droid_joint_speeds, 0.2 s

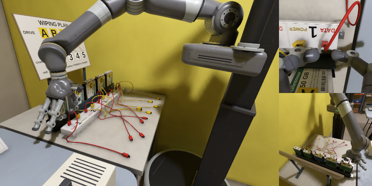R joints -31 77 31 62 -54 63 -60, 507 497 91, -7 -3 -100, -32 95 -1, 20, tips 0 -23 158, 30 124 157, 0 21 160, -30 125 157. Torso joints 864. Base. Camera -54 755 454, 52 -76 -39, -80 -59 8

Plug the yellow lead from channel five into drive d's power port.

[0.21, -0.46, 0.02, 0.71, 0.06, -0.23, 0.30, 0.85, 0.000, -0.006, 0.000, 0.000, 0.000, 0.000, 0.000, 0.007, 0.000, 0.000, 0.000, 0.000, 0.000, 0.000, 0.000, 0.00]
